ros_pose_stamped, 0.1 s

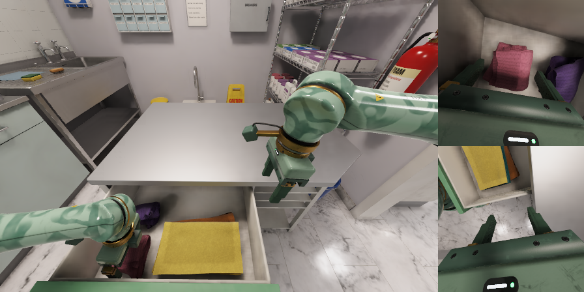R 441 -128 919, 1 11 -99, 100 0 1, 66. L 360 271 706, -4 21 -98, 100 -1 -4, 104. Base. Head 0 40. Camera 226 0 1221, 77 0 -64, 0 -100 0
right_pose: {position: {x: 0.4408, y: -0.1275, z: 0.9187}, orientation: {x: -0.707, y: -0.705, z: -0.040, w: 0.036}}
right_gripper: {position: 0.0657}
left_pose: {position: {x: 0.3602, y: 0.2714, z: 0.7059}, orientation: {x: -0.706, y: -0.700, z: -0.060, w: 0.087}}
left_gripper: {position: 0.1043}
base: {forward: 0.0000, left: 0.0000, turn_left: 0.000}
head: {pan: 0.000, tilt: 0.697}

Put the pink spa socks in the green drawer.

right_pose: {position: {x: 0.4410, y: -0.1276, z: 0.9186}, orientation: {x: -0.707, y: -0.705, z: -0.040, w: 0.036}}
left_pose: {position: {x: 0.3629, y: 0.2686, z: 0.7355}, orientation: {x: -0.706, y: -0.700, z: -0.060, w: 0.088}}
base: {forward: 0.0002, left: -0.0002, turn_left: 0.000}
